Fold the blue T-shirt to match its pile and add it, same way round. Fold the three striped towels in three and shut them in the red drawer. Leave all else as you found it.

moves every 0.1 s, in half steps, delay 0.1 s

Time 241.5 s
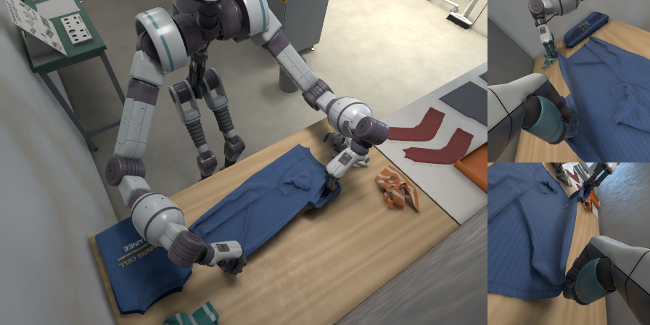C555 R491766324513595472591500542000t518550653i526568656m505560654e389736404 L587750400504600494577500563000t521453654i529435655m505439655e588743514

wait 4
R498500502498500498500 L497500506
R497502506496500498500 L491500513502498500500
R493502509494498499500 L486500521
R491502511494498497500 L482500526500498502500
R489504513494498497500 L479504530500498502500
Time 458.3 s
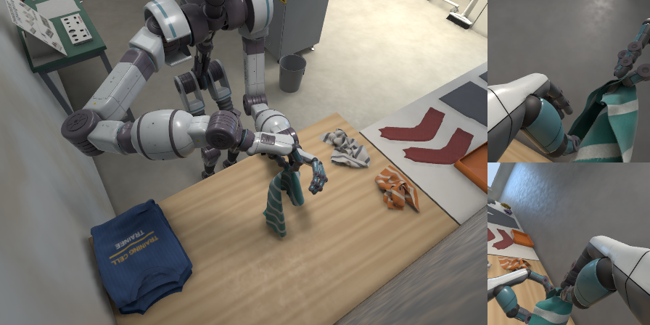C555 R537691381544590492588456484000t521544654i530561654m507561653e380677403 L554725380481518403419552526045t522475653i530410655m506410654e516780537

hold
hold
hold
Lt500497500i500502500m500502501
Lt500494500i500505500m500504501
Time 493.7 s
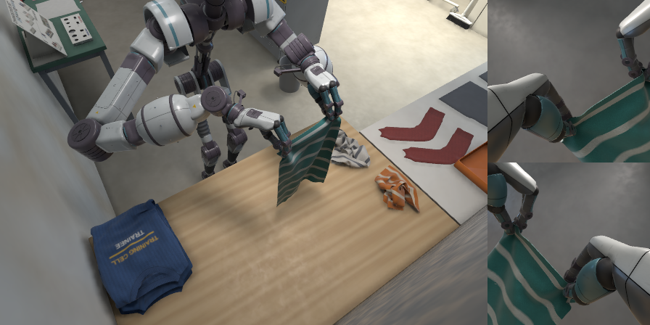C555 R532681390554574459563433461000t519552653i530564655m504563656e376693407 L571675418537573442476568570000t521451654i526435655m506440654e595738527

R495482511504526498500 L501504508497496512500
R497484510504524498500 L501502508497496510500
R499488508502520498500 L501502506497496508500
R501492506502514500500 L500502504499498506500
hold
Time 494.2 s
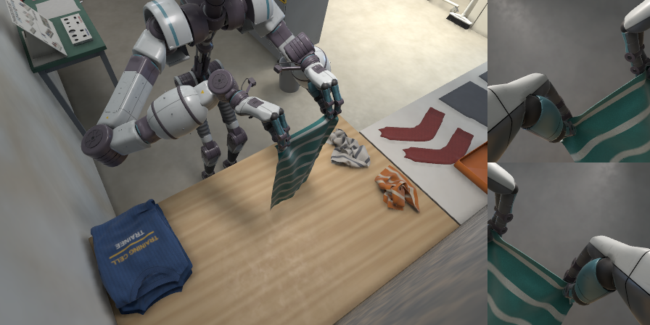C555 R531677392547574451551433446000t519552653i530564655m504563656e386696404 L571676420531574440467567567000t521451654i526435655m506440654e592741527

hold
hold
hold
hold
hold
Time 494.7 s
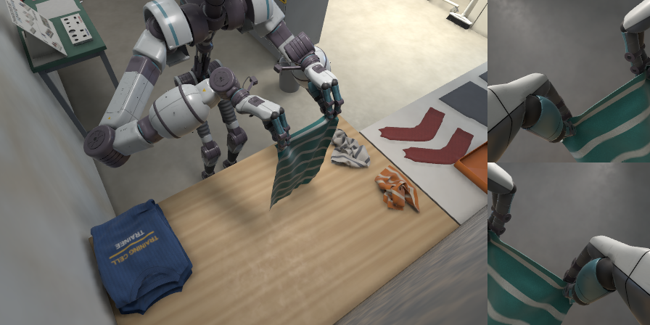C555 R531676393546574451550433445000t519552653i530565655m504563656e389696403 L571676420531574441467567567000t521451654i526435655m506440654e592742527

hold
hold
hold
hold
hold
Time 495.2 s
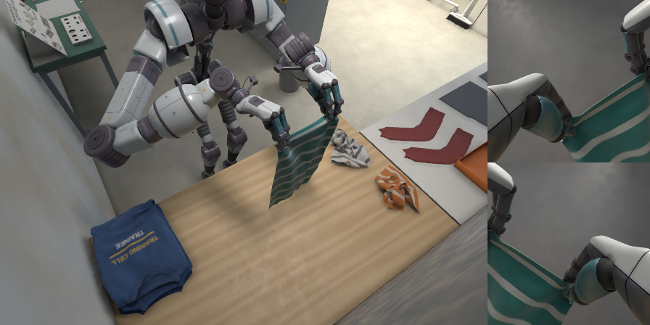C555 R531676393546574451550433445000t519552653i530565655m504563656e389696403 L571676420531574441467567567000t521451654i526435655m506440654e592742527

hold
hold
hold
hold
hold
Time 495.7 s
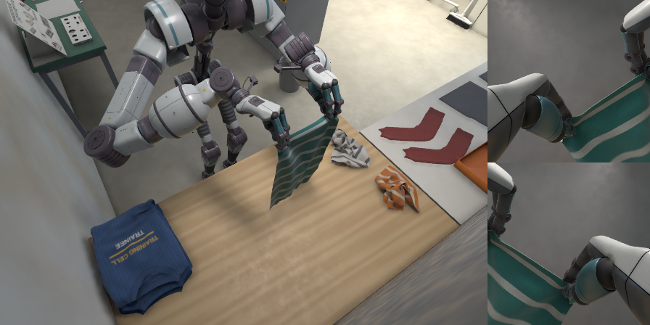C555 R531676393546574451550433445000t519552653i530565655m504563656e389696403 L571676420531574441467567567000t521451654i526435655m506440654e592742527

hold
hold
hold
hold
hold
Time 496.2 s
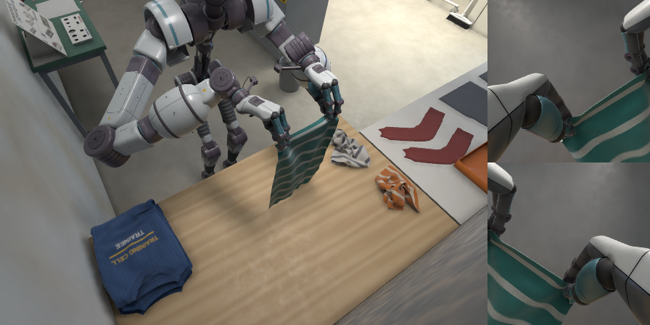C555 R531676393546574451550433445000t519552653i530565655m504563656e389696403 L571676420531574441467567567000t521451654i526435655m506440654e592742527

hold
hold
hold
hold
hold
hold
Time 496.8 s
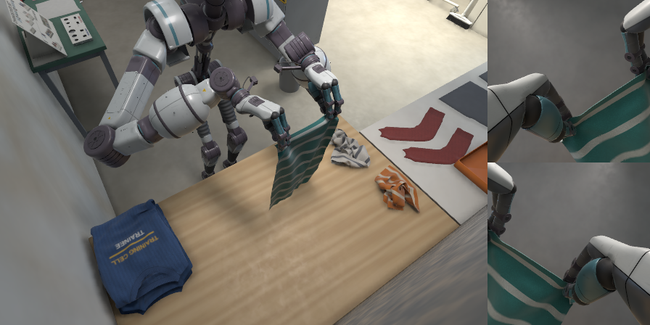C555 R531676393546574451550433445000t519552653i530565655m504563656e389696403 L571676420531574441467567567000t521451654i526435655m506440654e592742527

hold
hold
R497506506 L497506506500500502500
R491512513 L491514513
R486522519502500502500 L488524521502500502500
R484530522504500504500e484502505 L486530523
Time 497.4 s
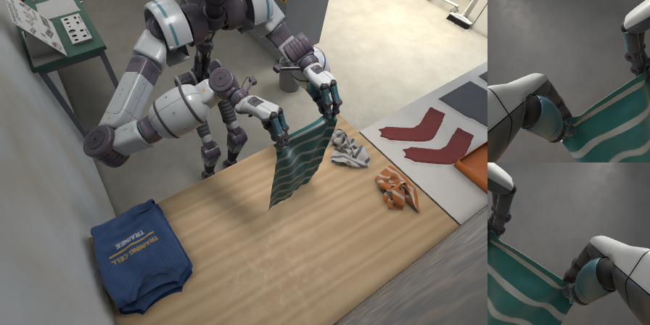C555 R530678394545574451550433445000t519552653i530565655m504563656e388696403 L570678422530575441466566567000t521451654i526435655m506440654e591743528

R489542515505500506500e484504505 L490542517504500502500
R496550504507500505500e491510507 L496550504508500503500
R509550487509500507500e500514504 L509548487511500505500
R518546472509500507500e510512501 L520546472511500505500
R523544466507500507500e516510499 L525542466511500505500
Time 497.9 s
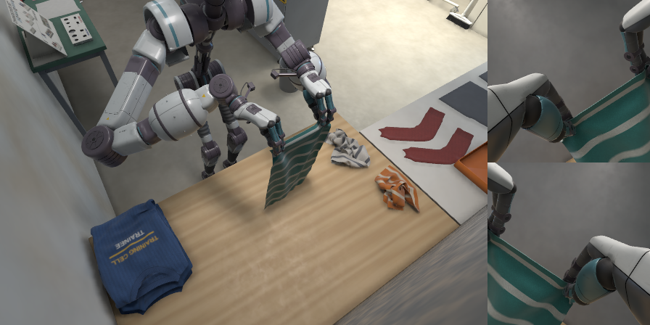C555 R529689395542579455554439442000t519552653i530565655m504563656e385699405 L569690423528579445465561571000t521451654i525435655m506440654e589748534

R525542466507500507500e518510496 L525542466509500505500
R525538466509500507500e520508496 L525538466509500505500
R523536466509500507500e520508498 L525538466509500505500
R525536464507500505500e520508498 L527536463508500503500
R527538463507500505500e522508496 L527538463508500503500
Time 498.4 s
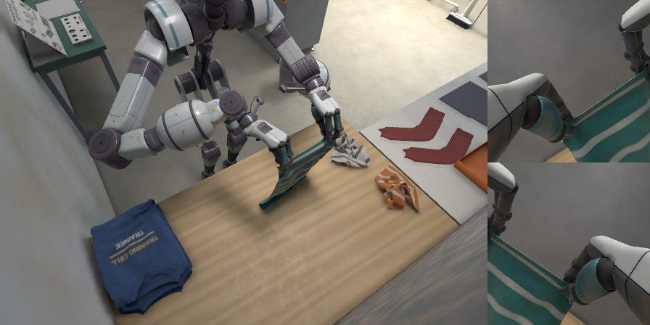C555 R535700386536585461557447438000t519552653i530565655m504563656e390701404 L575701414524585453462553576000t521451654i525435655m506440655e589748534

R527536461507500505500 L527536461508500503500
R526534459507500505500 L527534461507500505500
R527534461507500505500 L527532461507500505500e501494490
R525534462507500505500 L527532461506500503500e503492488
R525534462507500505500 L527534461506500503500e501492488
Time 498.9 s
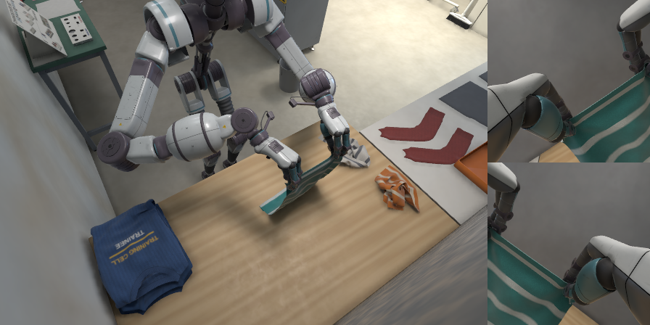C555 R542710376531589467560454435000t519552653i530565655m504563656e396704403 L582710404520589459460545580000t521451654i525434655m506440655e588748532

R527536463505500506500 L525538462506500503500
R525536464505500506500 L527536463506500503500
R525538464505500506500 L527538465506500503500
R525536464504500504500 L527536465506500501500
R525536464504500504500e526504498 L525538464504500502500
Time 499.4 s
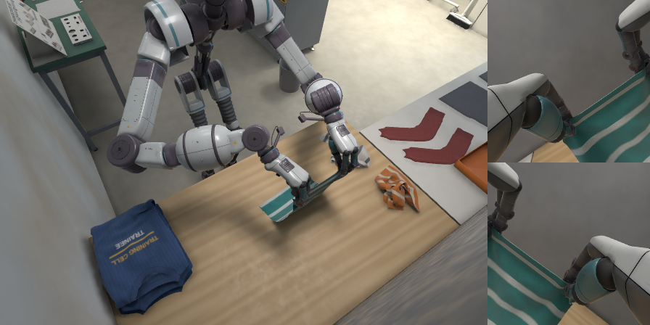C555 R549720367527592471563461432000t519552653i530565655m504563656e403706402 L589720395517592465459539582000t521451654i525434655m506440655e588746528

R525538464504500504500e526502496 L525538464504500502500
R523538464504502504500 L525538466504498504500
R523540466504500504500 L525538466504498504500
R523538466504500504500 L527538465504500502500
R523540466502500504500 L525540466506500501500
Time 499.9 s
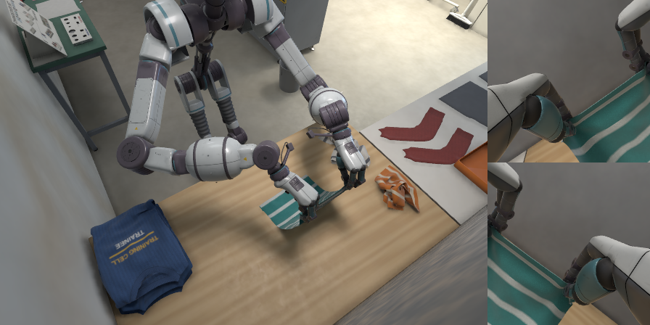C555 R555731358523594476564467431000t519552653i530565655m504563656e411707402 L595731385515594470457533584000t521451654i525434655m506440655e586745523

R523542466502500504500 L525540466506500501500
R521542466502500504500 L523540466504500502500
R523542468502500504500e530504501 L523542468502500502500
R521544468502500502500e530504501 L523544470502500502500
R521542468502500502500 L523542470502500502500
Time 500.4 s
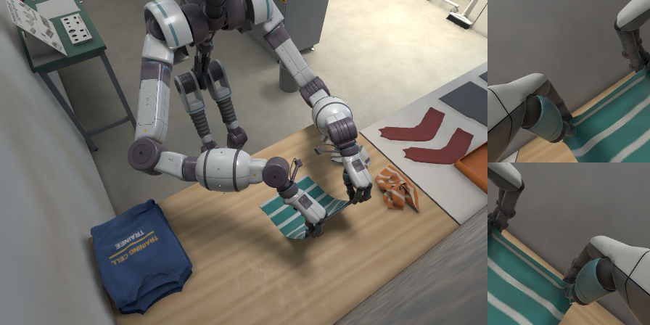C555 R561742349519596479565471430000t519552653i530565655m504563656e420710402 L601742377513596475457528586000t521451654i525434655m506440655e585743518

R518542472502502502500 L520540472
R516536474502500502500 L518534474502500500500
R512528481 L514528483
R509520485 L511520487
R503512494 L505512493500500500500
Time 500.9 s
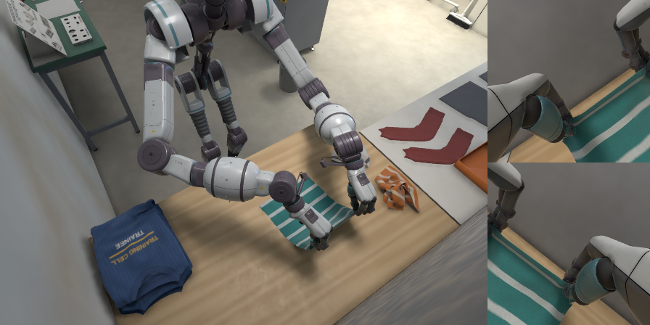C555 R566751342518597481566474429000t519552653i530565655m504563656e427711403 L606751370512597477457526586000t521451654i525434655m506440655e583742514

hold
hold
hold
hold
hold
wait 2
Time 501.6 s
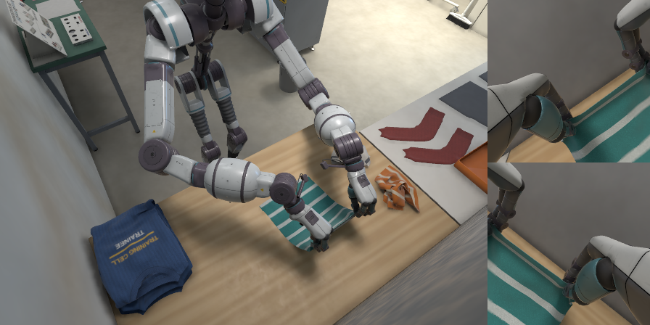C555 R566752342518596481565473429000t519552653i530565655m504563656e428712403 L606752370512597477457526586000t521451654i525434655m506440655e582742514

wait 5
R496490504 L497490506
R491480511 L493480513
R486466519 L488468519498500498500e511500513
R482460526498500498500 L484462526e514500517
R480452528 L481452530498500498500e512502517
R477450530498500498500 L479448532496500498500e510502517
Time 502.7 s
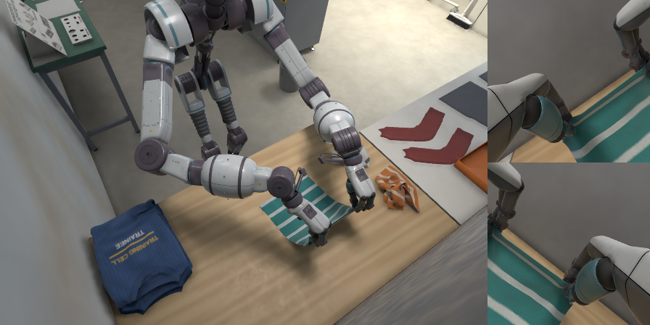C555 R564746345519596480565472429000t519552653i530565655m504563656e424711402 L604746373513596475457528586000t521451654i525434655m506440655e584742516

R477446534498500498500 L477448534
R475446534496500498500e467482495 L477448536498500498500
R475448536496500496500e467482495 L475446536496500498500
R473450537496500496500 L475448536496500496500
R473450537496500496500 L473450537496500496500
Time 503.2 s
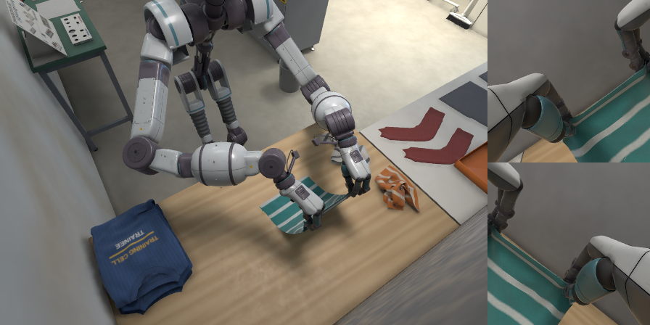C555 R557732354522595476564468430000t519552653i530565655m504563656e415707401 L598732382514595471457532585000t521451654i525434655m506440655e586743521

R475448536496500496500 L473450537496500496500
R475450536496500496500 L475452538496500496500
R473450537495500494500 L475452538494500497500
R473452539496500496500e470482499 L473452539494500499500
R473452539496500496500e472480499 L471452539496500498500
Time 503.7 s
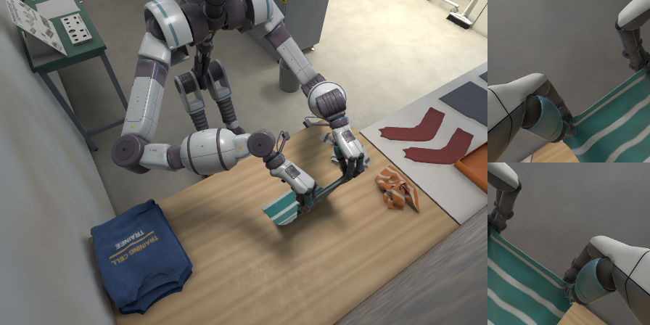C555 R551719364526592472562461432000t519552653i530565655m504563656e407705402 L591719392517592466459538583000t521451654i525434655m506440655e588744525

R473450539496500496500e474482498 L473450539496500496500
R472454541496500496500 L473454539496500496500
R471454539495500494500 L474454541494500497500
R473452539495500494500 L472452541494500497500
R473454539493500495500 L472454541494500497500e511494505
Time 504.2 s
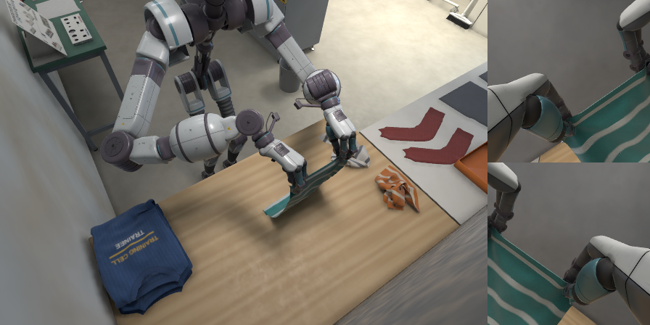C555 R544706374530589467560455434000t519552653i530564655m504563656e399701402 L584706402520590460460544580000t521451654i525434655m506440655e589744527

R473450539493500495500 L473452539494500497500e511492505
R472454541493500495500 L473454539494500497500e508492503
R472454541493500495500 L472454541492500497500e506494499
R472458541495500494500 L472456541491500495500
R472456541493500495500e478482500 L472456543493500495500
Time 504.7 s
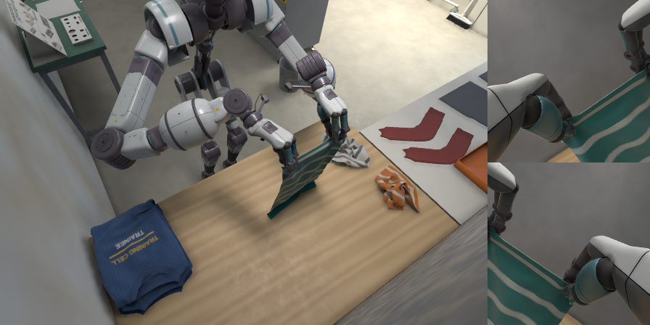C555 R536693384535585462558448437000t519552653i530564655m504563656e393698402 L577693412523586454461551577000t521451654i525434655m506440655e591743528

R470460543494500497500 L470458543494500497500
R468466547496500496500 L468466545496500498500
R470470545498500496500 L470472543496500498500
R471472539498500498500 L473474539
R479480530498500498500 L479482530498500498500
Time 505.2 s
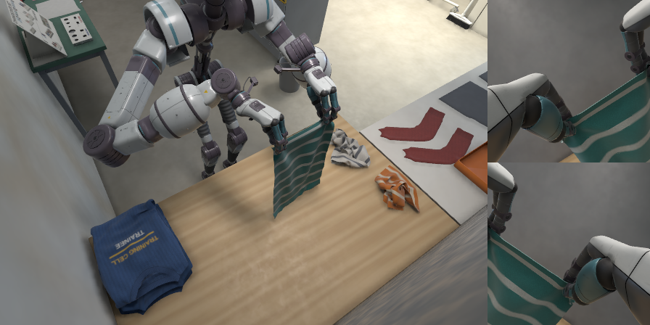C555 R528683396539582458555442439000t519552653i529564655m504563656e388694403 L569683424525582448463558573000t521451654i525434655m506440655e592742528

R486488521 L484486522
R493496511 L491494513
hold
hold
hold
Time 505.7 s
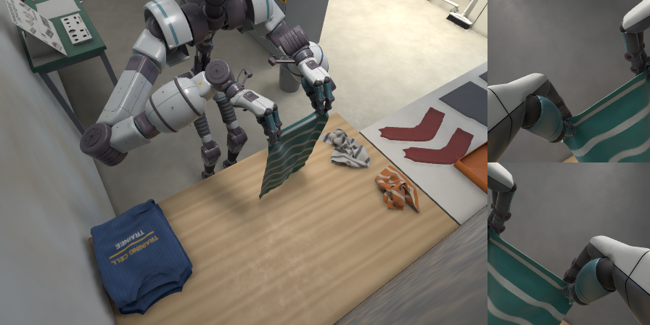C555 R525680401540581457554441440000t519552653i529564655m504563656e387693403 L565680429526581447464559572000t521451654i525434655m506440655e592741527

hold
hold
hold
hold
hold
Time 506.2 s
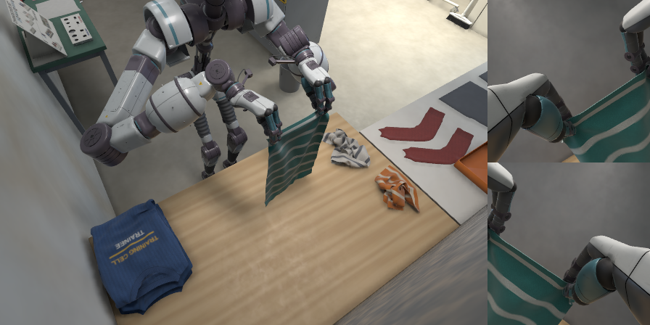C555 R525680401540581457555441440000t519552653i529564655m504563656e387693403 L565680429526581448464559572000t521451654i525434655m506440655e592741526

hold
hold
hold
hold
hold
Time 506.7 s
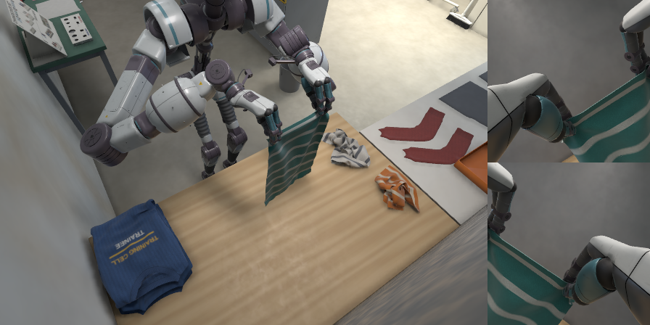C555 R525680401540581457555441440000t519552653i529564655m504563656e387693403 L565680429526581448464559572000t521451654i525434655m506440655e592741526

hold
hold
hold
hold
hold
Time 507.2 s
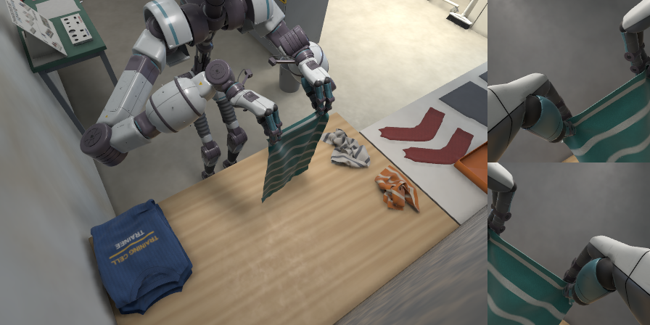C555 R525680401540581457555441440000t519552653i529564655m504563656e387693403 L565680429526581448464559572000t521451654i525434655m506440655e592741526

hold
hold
hold
hold
hold
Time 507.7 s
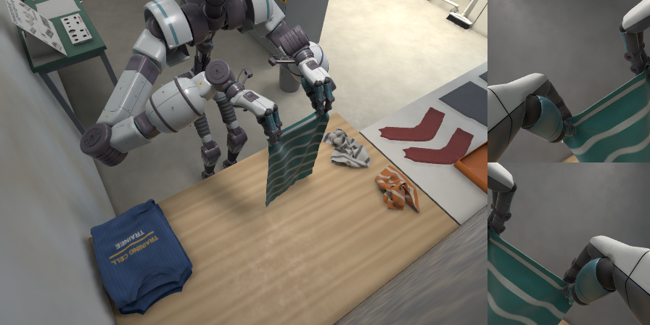C555 R525680401540581457555441440000t519552653i529564655m504563656e387693403 L565680429526581448464559572000t521451654i525434655m506440655e592741526

hold
hold
hold
hold
hold
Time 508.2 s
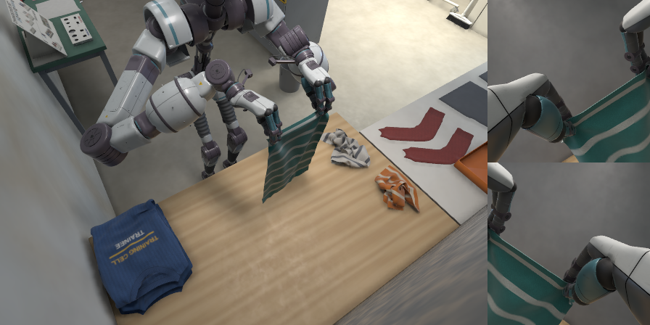C555 R525680401540581457555441440000t519552653i529564655m504563656e387693403 L565680429526581448464559572000t521451654i525434655m506440655e592741526

hold
hold
hold
hold
hold
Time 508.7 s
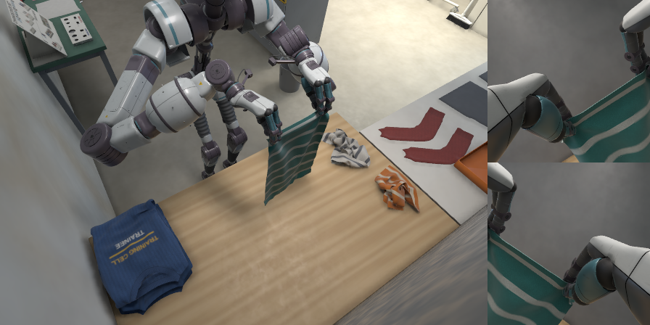C555 R525680401540581457555441440000t519552653i529564655m504563656e387693403 L565680429526581448464559572000t521451654i525434655m506440655e592741526

hold
hold
hold
hold
hold
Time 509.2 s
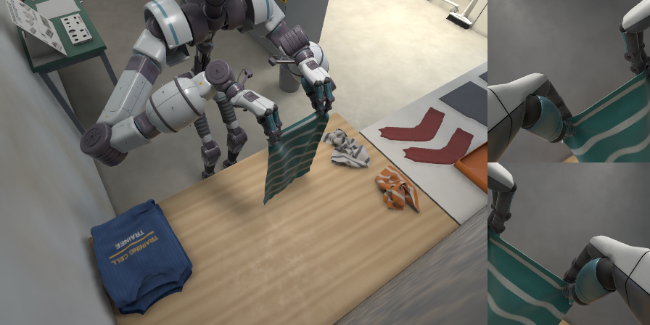C555 R525680401540581457555441440000t519552653i529564655m504563656e387693403 L565680429526581448464559572000t521451654i525434655m506440655e592741526

hold
R505498493 L505500491
R511496485e502494496 L510498483
R518498474 L518498474
R523498466 L523496468
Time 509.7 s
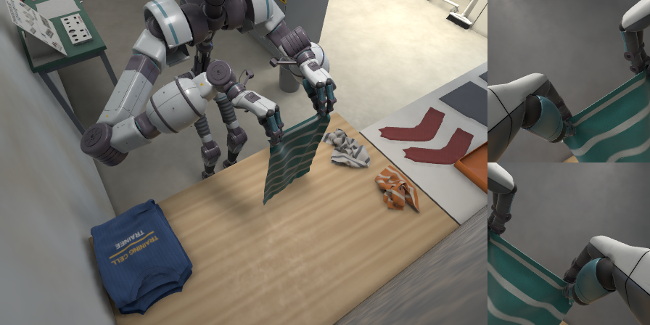C555 R526679399540581457554441440000t519552653i529564655m504563656e388693403 L567680426526581448463558573000t521451654i525434655m506440655e592741526

R526500459 L529498461
R530498457 L530498457e508490495
R530498455 L532500455
R530498457e518500494 L532498457
R530500455e514498495 L532498457
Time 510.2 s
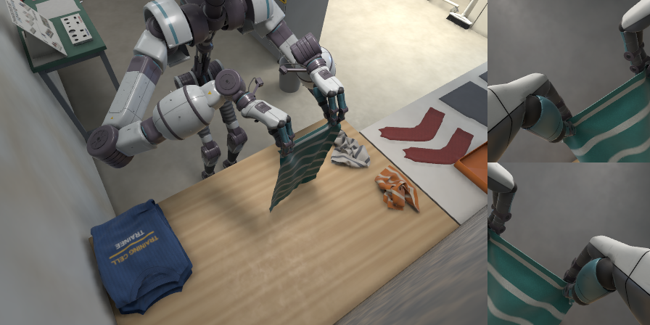C555 R534679388539581457555442440000t519552653i529564655m504563656e393694401 L574679416526582448463558573000t521451654i525434655m506440655e593738524

R530500455 L532498455498500498500
R530502455 L532504455
R530506457 L530508457
R530508455 L530508457
R528512457 L530510457
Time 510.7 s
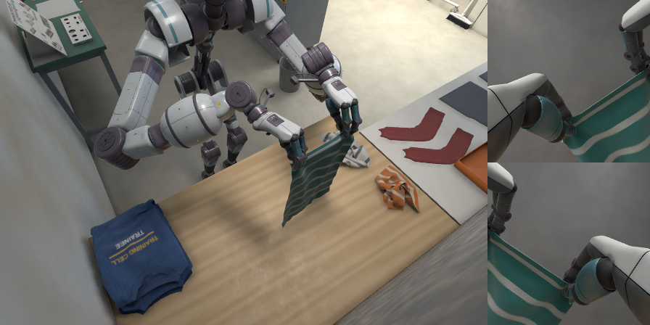C555 R542680376539581457555442440000t519552653i529564655m504563656e399694400 L583680404526581448464558573000t521451654i525434655m506440655e593736521

R525520464 L527520463
R519530470e506512501 L520530472
R507540489e492516505 L507542489
R496546504e483522510 L496548504
R490550517e479526512 L490552517
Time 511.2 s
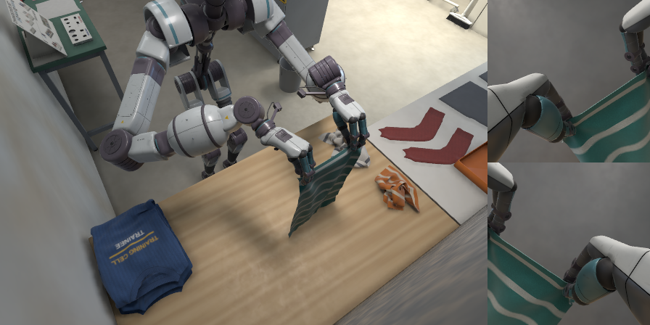C555 R547688369539581457555442440000t519552653i529564655m504563656e402697400 L587688397526581448464558573000t521451654i525434655m506440655e592738521

R486548519 L488546521
R482546524500500502500 L484546524502500502500
R480542528502500502500 L482542526e495522531
R479538530502500502500 L479538530502500502500e497520532
R479538532502500502500 L477538532504500502500
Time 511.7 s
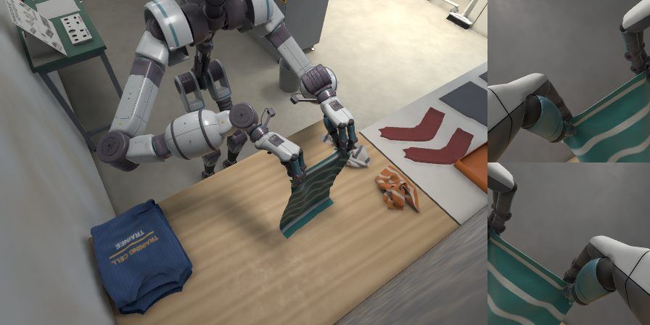C555 R543700375539582458555442440000t519552653i529564655m504563656e396703403 L583700403526582448463558573000t521451654i525434655m506440655e589746530

R477534534502500504500 L475534534
R475532534 L475534534504500502500
R475534534504500502500e473504511 L477536534
R477534534504500502500 L477534534504500502500
R477534532502500504500 L477534534
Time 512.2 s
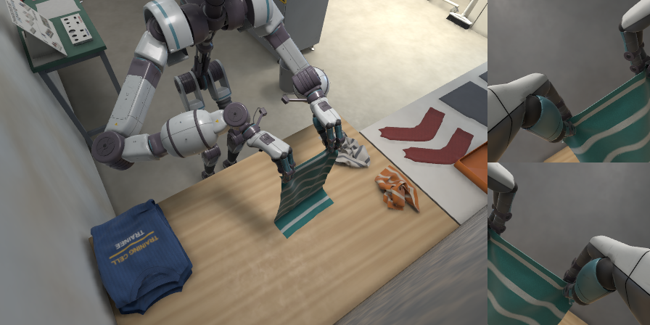C555 R536709384538583459556445438000t519552653i530564655m504563656e390706406 L577709412525583450463555574000t521451654i525434655m506440655e587752539

R479538534504500504500 L477538532504500502500
R479538532504500504500 L479538532504500502500
R477538532504500504500 L479536532506500503500
R477538530502500504500 L479536532
R479538532504500504500 L479536530504500502500e493514531
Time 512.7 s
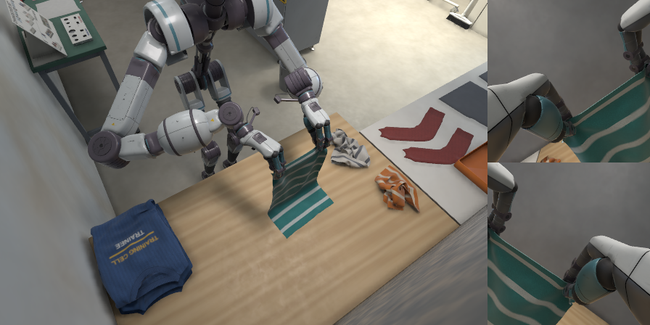C555 R530719393535585462557448437000t519552653i530564655m504563656e384709409 L571718421523585453462552576000t521451654i525434655m506440655e584758548

R479536532504500504500e483504508 L477538530506500501500e493514531
R479536532504500504500 L477538532506500501500e491514531
R479536530502500504500 L479538532504498504500e487514533
R479540532505500506500 L479538532504498504500
R479536532 L479538530506500501500
